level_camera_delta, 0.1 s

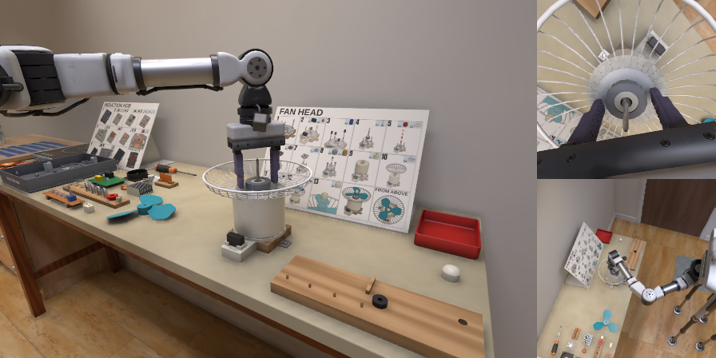R -28 200 593, 0 100 0, -93 0 -37, 65. Base. Camera 1140, -1 32 95, 100 3 0

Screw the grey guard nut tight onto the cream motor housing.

R500500500500447500500 B500500500
